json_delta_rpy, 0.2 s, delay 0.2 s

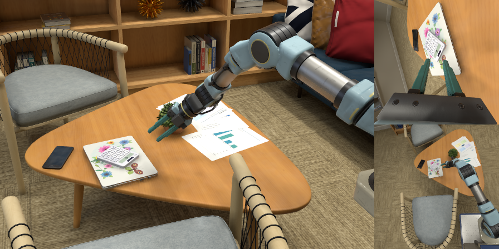R 542 -827 131, 66 -34 -67, -60 30 -74, 32. Camera 854 449 863, -28 -84 -47, -95 32 0

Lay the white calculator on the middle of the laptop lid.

{"arm": {"position": {"x": -0.4, "y": 0.2, "z": 0.4}}}
